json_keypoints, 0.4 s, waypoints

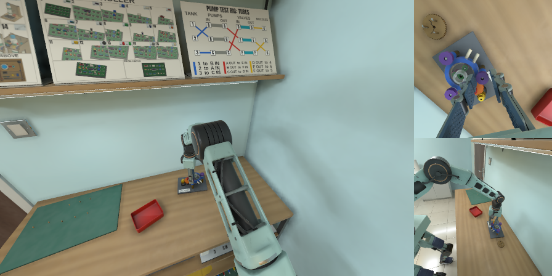R 610 188 884, 0 0 -100, -99 16 0, 31. Base. Camera 9 130 1536, 85 -5 -52, -6 -100 0
{"arm": {"points": [609.9, 188.7, 1004.2, 635.1, 184.3, 884.2, 584.6, 192.3, 884.2]}, "base": [0.0, 0.0, 0.000]}

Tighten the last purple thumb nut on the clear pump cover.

{"arm": {"points": [610.6, 188.0, 1004.4, 628.9, 204.7, 884.3, 591.1, 170.2, 884.6]}}
